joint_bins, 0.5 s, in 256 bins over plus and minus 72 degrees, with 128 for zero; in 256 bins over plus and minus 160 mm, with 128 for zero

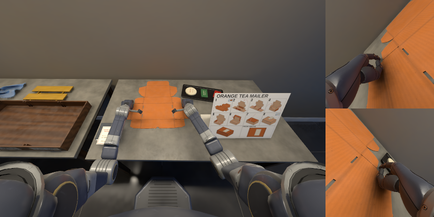R joints 16 30 -39 59 -15 -37 31, 663 -181 795, 27 -15 -95, 96 3 27, 0, tips 33 78 94, 29 109 122, 5 40 64, -9 37 59, -22 37 54. L joints 15 24 -17 62 -9 -33 9, 651 260 797, 27 16 -95, -96 -3 -28, 0, tips 32 -78 95, 29 -110 121, 5 -40 64, -10 -38 59, -22 -38 54. Torso joints 629. Base. Head 0 52. Camera 110 0 1483, 62 0 -78, 0 -100 0

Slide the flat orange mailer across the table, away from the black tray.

134 120 127 135 127 129 123 0 128 128 128 128 128 128 128 128 128 128 128 128 128 128 128 123 119 130 138 117 125 138 0 128 128 128 128 128 128 128 128 128 128 128 128 128 128 128 128 128 128 128 128 128
